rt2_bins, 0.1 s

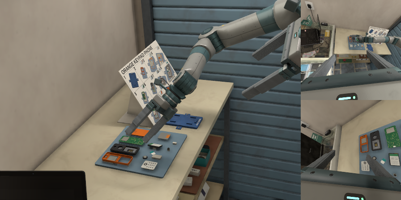R 731 -302 997, 77 4 -64, -54 -50 -68, 128. L 515 111 1360, 38 -64 -66, -61 -71 34, 128. Base. Camera 996 878 1757, -24 -86 -46, -95 30 -8

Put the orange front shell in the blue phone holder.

0 125 128 126 116 139 129 0 128 128 128 128 128 128 0 128 128 128
